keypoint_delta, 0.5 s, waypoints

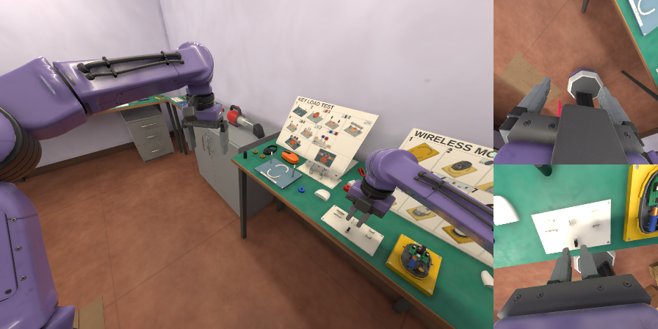R 339 442 312, 0 100 0, 64 0 -77, 20. L -116 253 430, 0 100 0, 97 0 -22, 94. Base. Camera 1336, 0 59 80, 100 0 0

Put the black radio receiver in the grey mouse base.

R499542500501500501500500500 L500500500 B500500500
